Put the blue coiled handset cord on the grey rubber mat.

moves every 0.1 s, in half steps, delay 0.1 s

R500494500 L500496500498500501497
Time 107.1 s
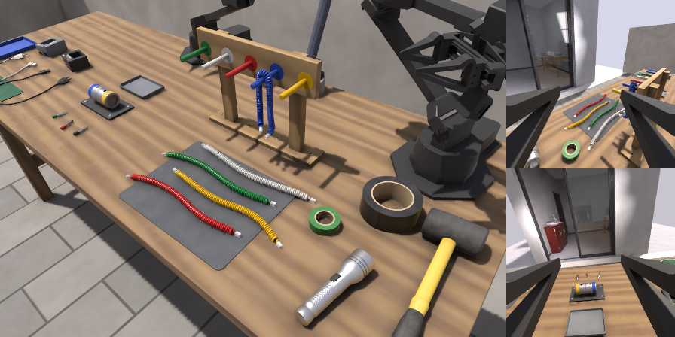C541 R409565558436511424425508565066 L556571392400508501500493600066

L487498507494506492500
L467502519488514479493
R500494500500500503500 L442510532480526465500
L421514542475536454500
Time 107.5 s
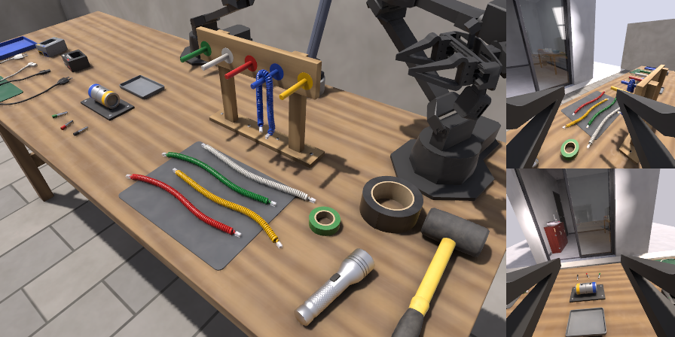C541 R409565558436512424425508565066 L552573393402517506505495600056

L406518550473544448494
L393516557472550447500
L385512560473554445494
L377510561474554443500
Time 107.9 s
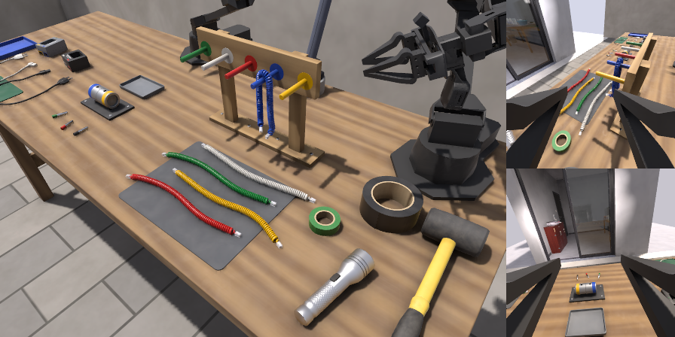C541 R409565558436511424425508565066 L538576401415547525529501596045

L373510566474554443494
L374512568475554441500
L382514565478552445496
L393512557481548450500
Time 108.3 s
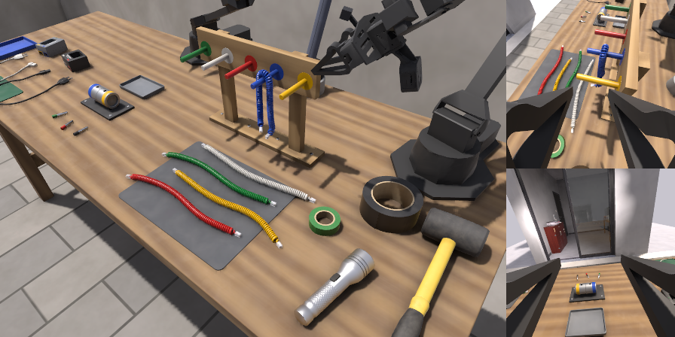C541 R409565558436511424425508565066 L520579410445574538554497584035

L408512546484540457500
L427508535487530468500
L445504527489522478500
L467498519
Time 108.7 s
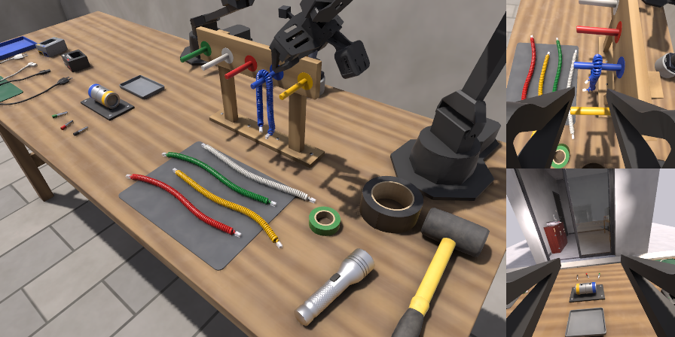C541 R409565558436511424425508565066 L508582415470586540567489574035

L482494513498508497497
L492492506500502500497
hold
hold
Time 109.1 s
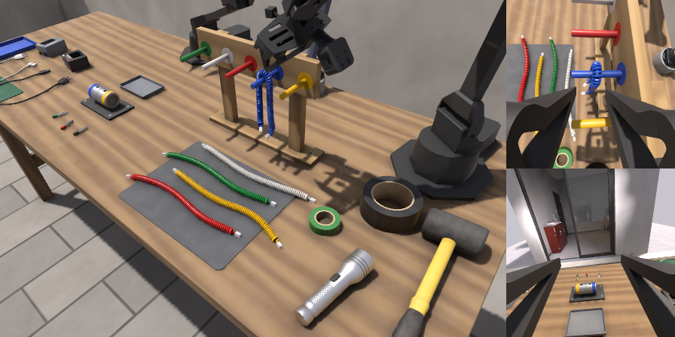C541 R409565558436511424425508565066 L506582416473588540569488572032

hold
L494508512
L492528520501498502500
L492546530
L490552534503496500500
L490546534
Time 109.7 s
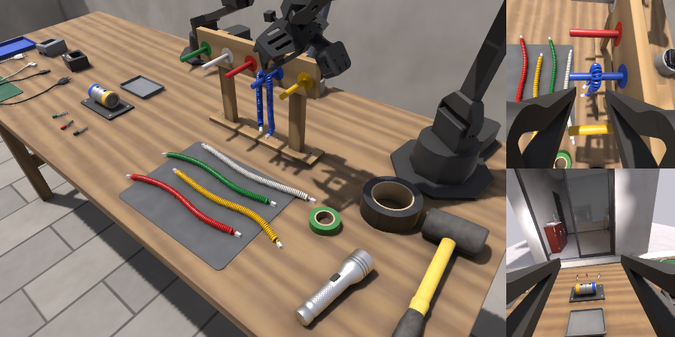C541 R409565558436511424425508565066 L505586419472587540568488572032

L491536531503496500500
L492524523
L496512515503498500500
hold
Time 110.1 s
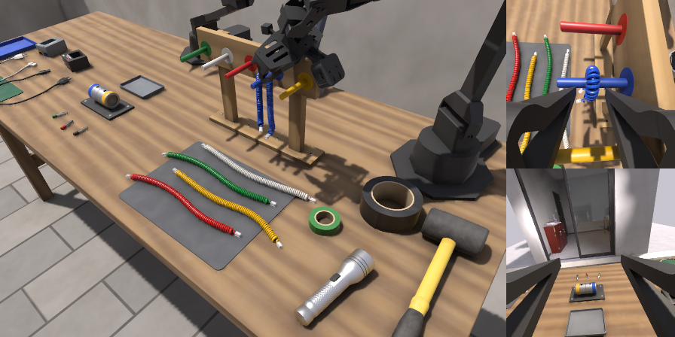C541 R409565558436511424425508565066 L504592423472587540567488573031

L499504508503500500469
hold
hold
hold
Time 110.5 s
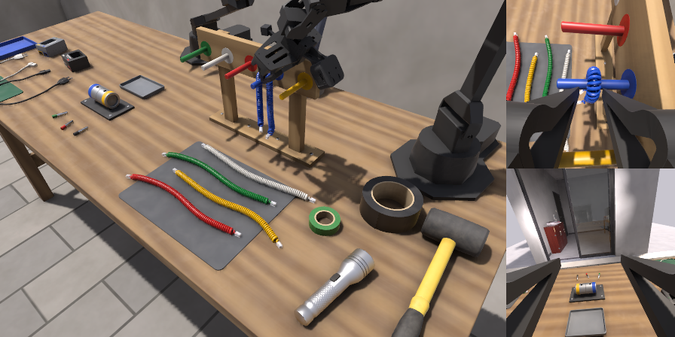C541 R409565558436511424425508565066 L503592422471587540566489574016

hold
hold
hold
hold
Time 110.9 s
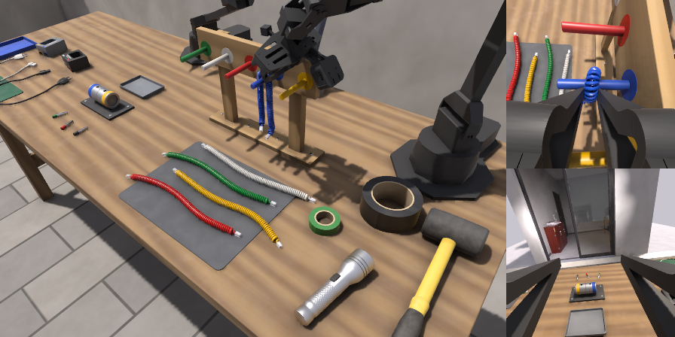C541 R409565558436511424425508565066 L503592422471587540566488574013

hold
L486486488501500502500
L470472465501498502500
L447466440501494504500
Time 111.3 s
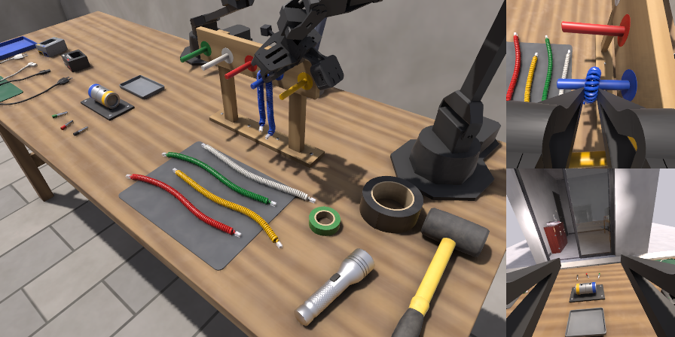C541 R409565558436511424425508565066 L503592422471587540566488574013

L431464421500490507500
L421474414499486508500
L415486416497480510500
L401502431497474510500
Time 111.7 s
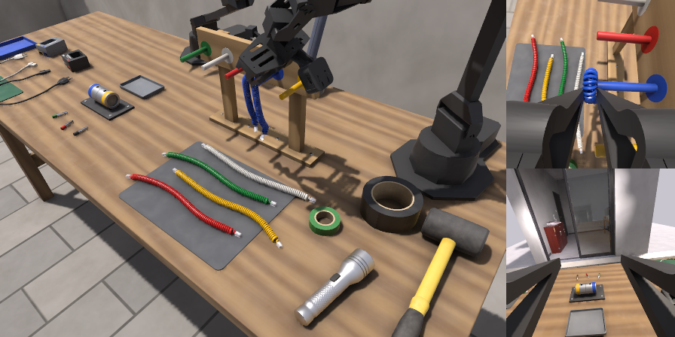C541 R409565558436511424425508565066 L493589411468587538562489577013

L388516447497466512500
L379524459495460513500
L376530464496458515500
L376532464496456515500
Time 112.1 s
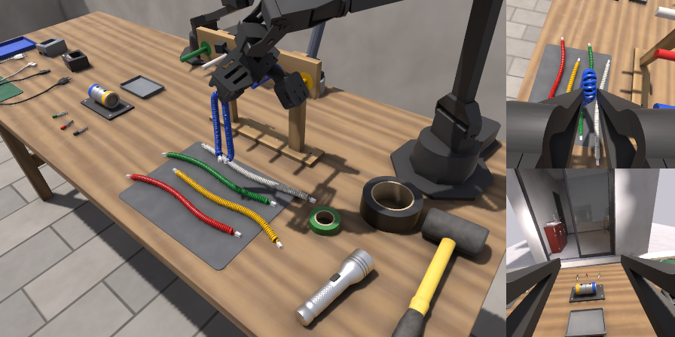C541 R409565558436511424425508565066 L478593402458586530547493588013

L376536461494456516500
L379534459494456516500
L383530461493458515500
L394522465495460513500
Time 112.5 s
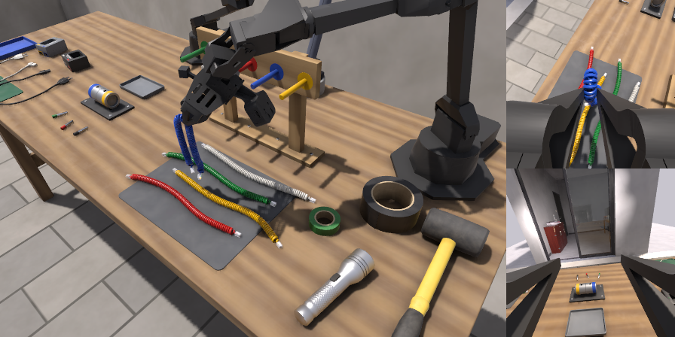C541 R409565558436511424425508565066 L459601395448584516524497597013

L406514469495466513500
L423506474497474512500
L440498479495480511500
L461490486
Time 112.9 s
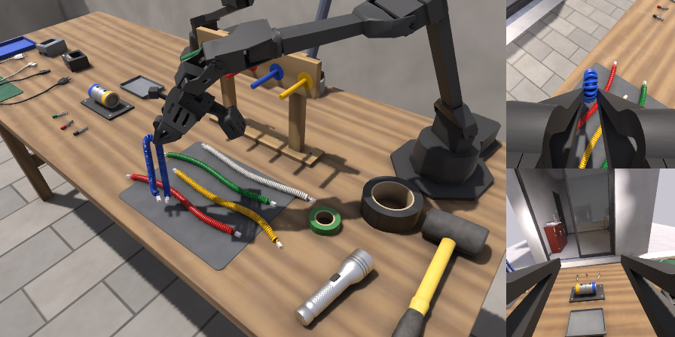C541 R409565558436511424425508565066 L446606390443582504506499600013

hold
hold
hold
hold
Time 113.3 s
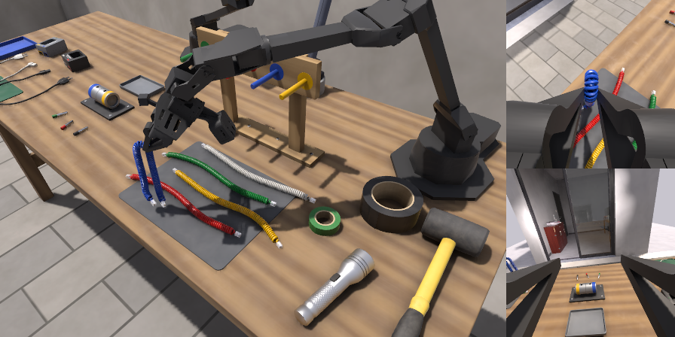C541 R409565558436511424425508565066 L443607389442582501502500600013

hold
L501494492499500508500
L512510482499498508500
L529528472500496507500
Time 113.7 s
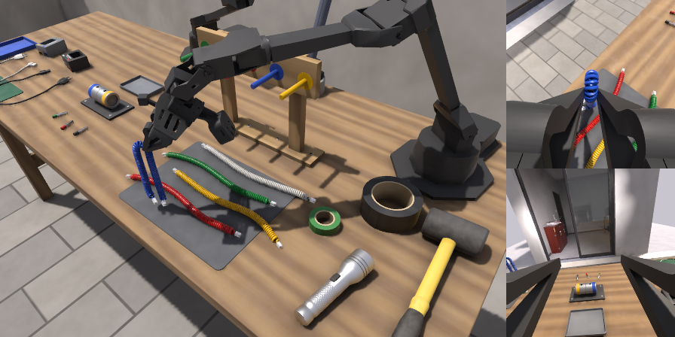C541 R409565558436511424425508565066 L443608389441581501502500600013

L542528463500492507500
L553520454499490508500
L560510450500488510500
L561510444499486508500
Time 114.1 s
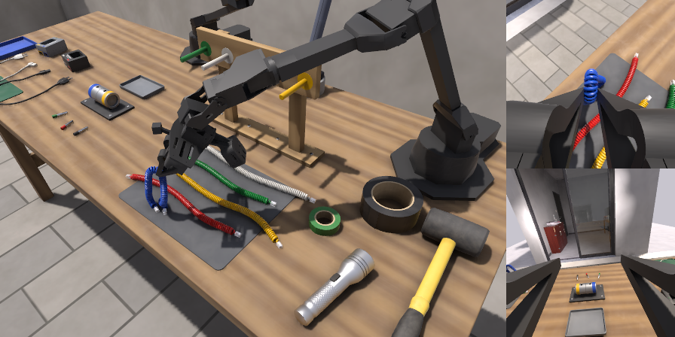C541 R409565558436511424425508565066 L450622383444583500499500600013

L561512441499486508500
L560514442499486508500
L556516445499486508500
L549524452497488507500
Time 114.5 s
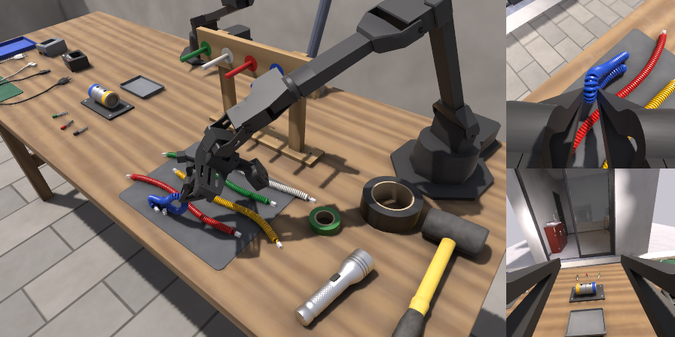C541 R409565558436511424425508565066 L461633375445583496492499600013

L541530461499492506500
L531528468501494504500
L523528474501496502500
L516522481
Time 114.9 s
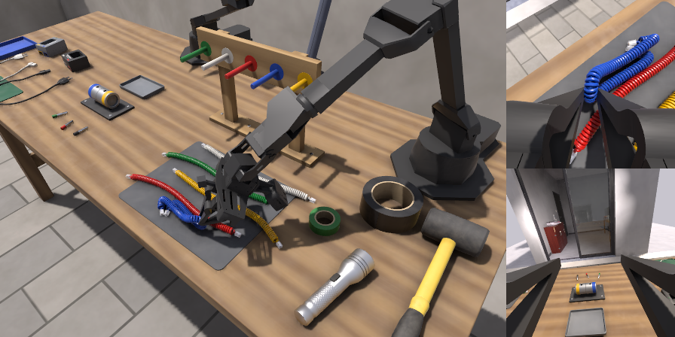C541 R409565558436511424425508565066 L467640370445583495488499599013

hold
L504506492
hold
hold
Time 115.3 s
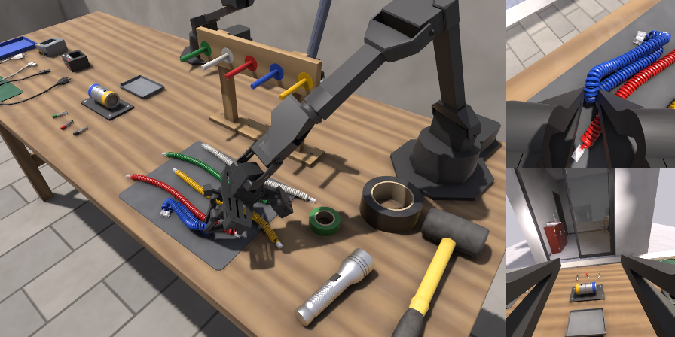C541 R409565558436511424425508565066 L469643369445583495488498599013

hold
hold
hold
hold
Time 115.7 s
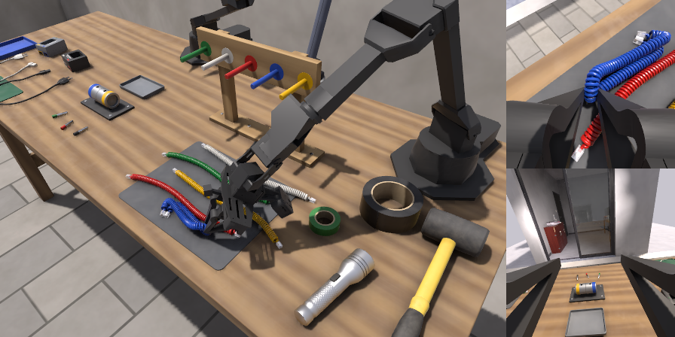C541 R409565558436511424425508565066 L469643369445583495488498599013

hold
hold
hold
hold
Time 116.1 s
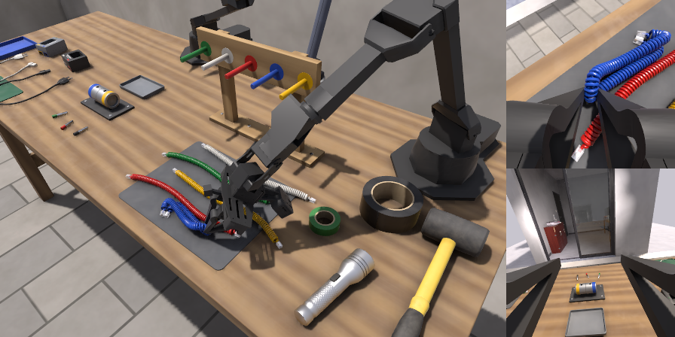C541 R409565558436511424425508565066 L469643369445583495488498599013

hold
hold
hold
hold
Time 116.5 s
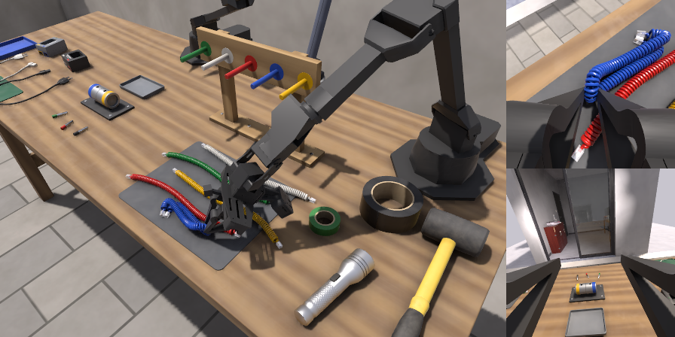C541 R409565558436511424425508565066 L469643369445583495488498599013

hold
hold
hold
hold
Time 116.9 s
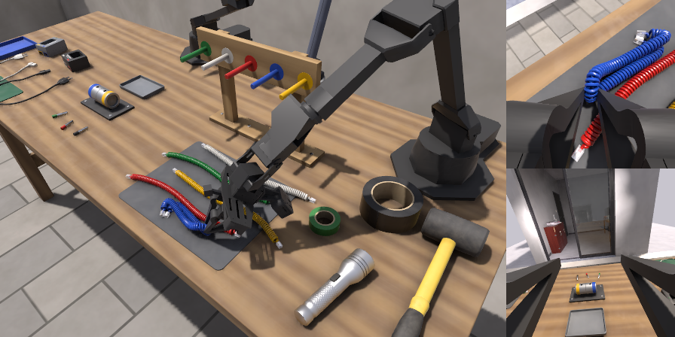C541 R409565558436511424425508565066 L469643369445583495488498599013

hold
hold
hold
hold
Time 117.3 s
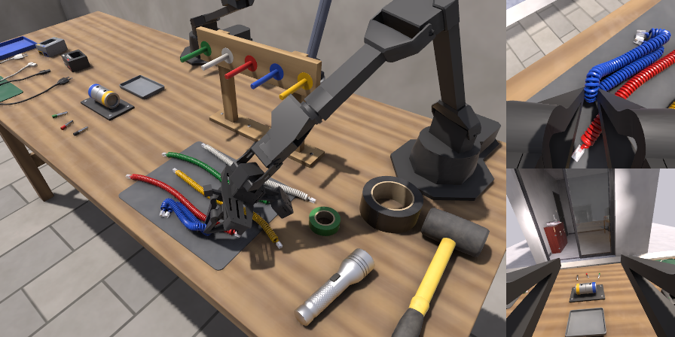C541 R409565558436511424425508565066 L469643369445583495488498599013

hold
hold
hold
hold
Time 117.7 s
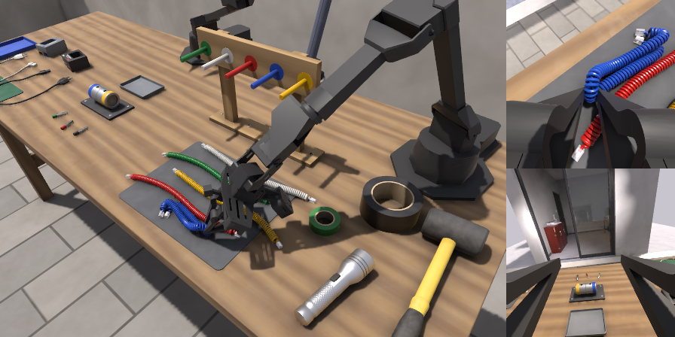C541 R409565558436511424425508565066 L469643369445583495488498599013

hold
hold
L503500493498500501515
hold
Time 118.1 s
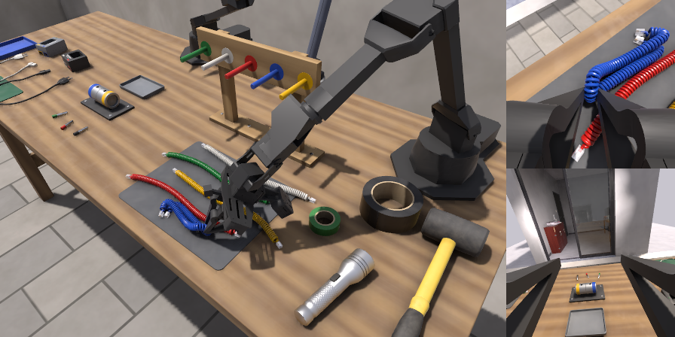C541 R409565558436511424425508565066 L469643369445583495488498599014

L501498494
hold
hold
L509476496
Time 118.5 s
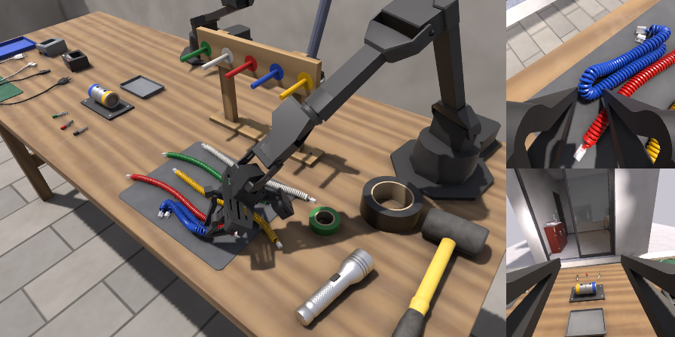C541 R409565558436511424425508565066 L469643369445584494488499599028

L522450496500498500508
L524406495498498504500
L515354494494498509515
L507318493492498516500
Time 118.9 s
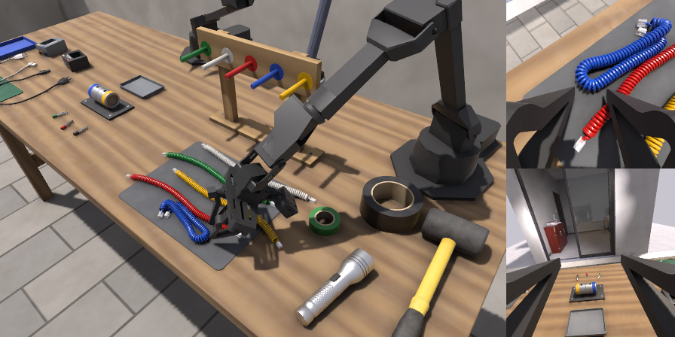C541 R409565558436511424425508565066 L472641369448585495487498599040

L504308492492498516505
L500322490
L503348490
L501386492494498512500
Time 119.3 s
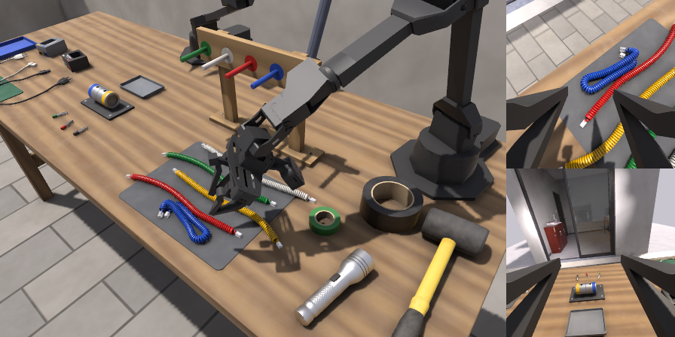C541 R409565558436511424425508565066 L474621369446584493487499599049

L500414493
hold
hold
hold
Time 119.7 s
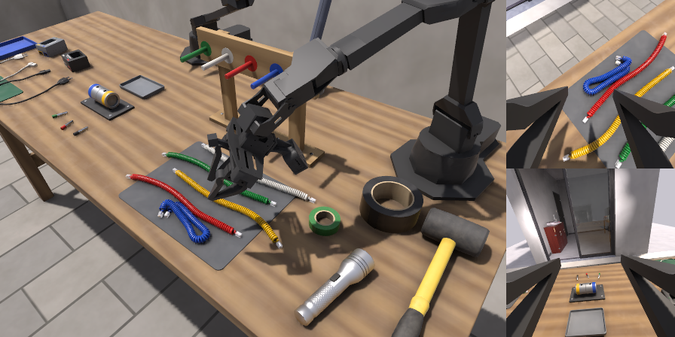C541 R409565558436511424425508565066 L475615368446584492486500599049

hold
hold
hold
hold
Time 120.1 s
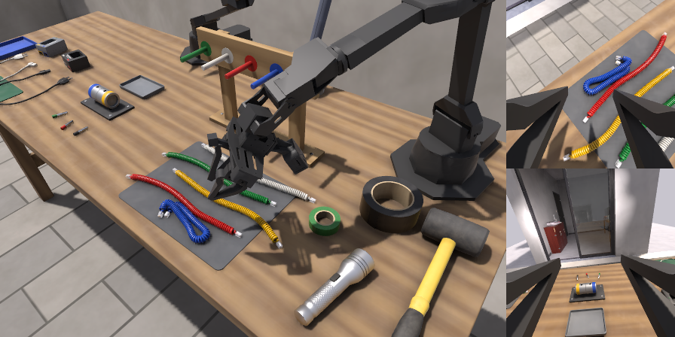C541 R409565558436511424425508565066 L475615368446584492486500599049

hold
hold
hold
hold
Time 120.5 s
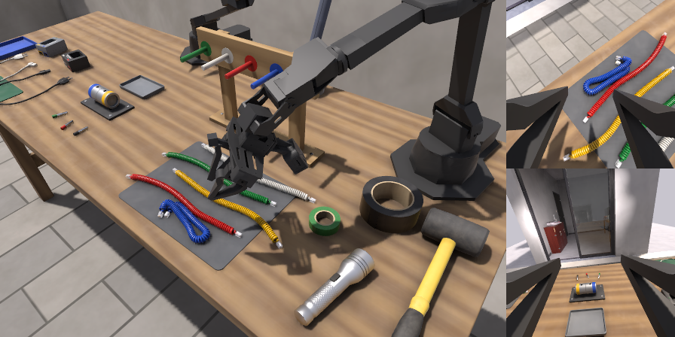C541 R409565558436511424425508565066 L475615368446584492486500599049

done
